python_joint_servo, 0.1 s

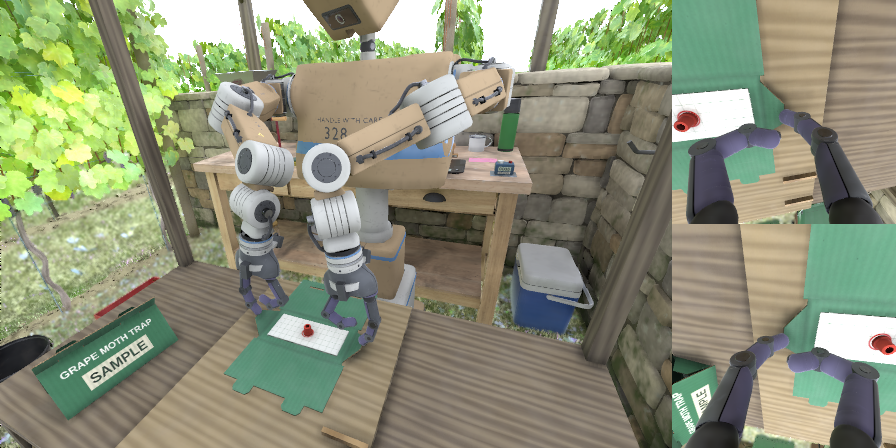R joints 93 -12 -124 51 -71 17 67, 460 -108 45, 4 -15 -99, 2 99 -15, 0, tips 0 -3 147, 0 11 108. L joints 90 -11 -118 47 -76 12 59, 463 116 45, 3 15 -99, 1 99 16, 0, tips 0 2 147, 0 -11 108. Torso joints 548. Base. Camera 849 259 469, -82 -37 -43, -39 92 -6
right.servo_j([1.621, -0.214, -2.166, 0.890, -1.231, 0.301, 1.164])
right.gripper.move(0.000)
right.move_thumb(0.000, -0.003, 0.147)
right.move_index(0.000, 0.011, 0.108)
left.servo_j([1.574, -0.192, -2.059, 0.816, -1.319, 0.211, 1.026])
left.gripper.move(0.000)
left.move_thumb(0.000, 0.002, 0.147)
left.move_index(0.000, -0.011, 0.108)
torso.move(0.548)
base.move(0.000, 0.000, 0.000)

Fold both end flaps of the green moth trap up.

right.servo_j([1.622, -0.194, -2.146, 0.916, -1.217, 0.288, 1.173])
right.move_thumb(0.000, 0.008, 0.141)
right.move_index(0.000, 0.012, 0.109)
left.servo_j([1.574, -0.171, -2.039, 0.843, -1.303, 0.204, 1.028])
left.move_thumb(0.000, -0.008, 0.141)
left.move_index(0.000, -0.012, 0.109)
